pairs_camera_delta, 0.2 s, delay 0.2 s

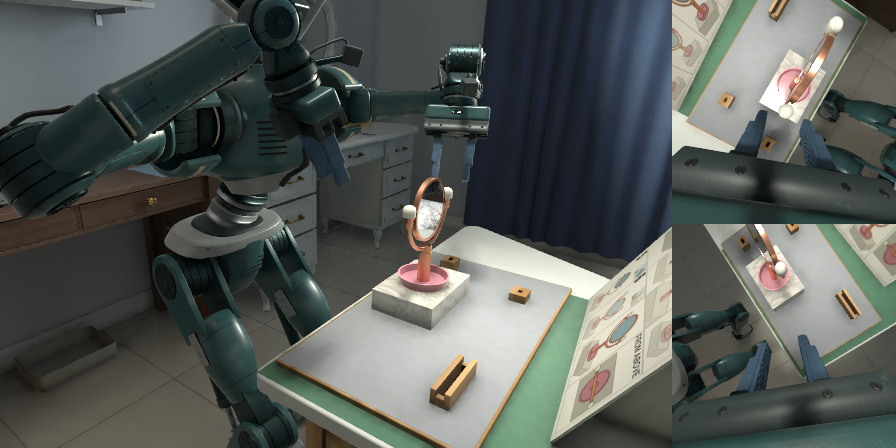R -6 -73 654, 35 78 52, 54 29 -79, 36. L 208 -92 847, -13 99 -5, -95 -11 30, 43. Base. Camera 429, 1 -94 -34

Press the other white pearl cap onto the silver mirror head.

R: position x=+0 y=+0 z=+0 | L: position x=+30 y=-42 z=+53 rotation rx=-1.3 ry=-13.3 rz=-4.5 | base forward=+0 left=+0 turn_left=+0.0
